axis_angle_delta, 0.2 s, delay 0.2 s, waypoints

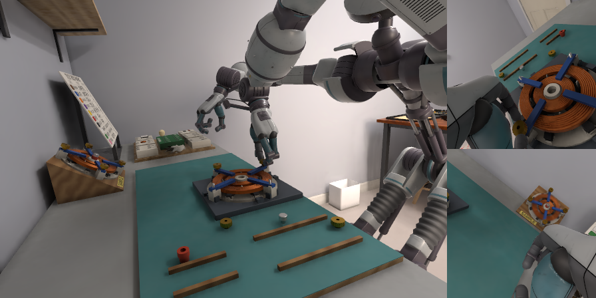R 640 -387 122, 0 1 -100, 99 16 0, 17, tips 24 32 133, 26 85 135, 9 55 92. L 580 -36 68, -1 0 -100, -11 -99 0, 13, tips 24 -34 133, 26 -82 135, 9 -54 93. Base. Camera 923 626 313, -30 -92 -25, -94 33 -9

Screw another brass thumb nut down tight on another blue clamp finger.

right position: 0.1 0.1 0.0; rotation: -0.02 -0.29 -0.96 0.3; gripper: 1.8; thumb: -0.1 0.0 0.0; index: 0.0 0.0 0.0; middle: 0.0 0.0 -0.1
left position: 0.2 0.0 0.1; rotation: 0.02 0.00 1.00 13.2; gripper: 1.4; thumb: 0.0 0.0 0.0; index: 0.0 0.1 0.1; middle: 0.0 0.0 0.0
base: 0.0 0.0 0.0
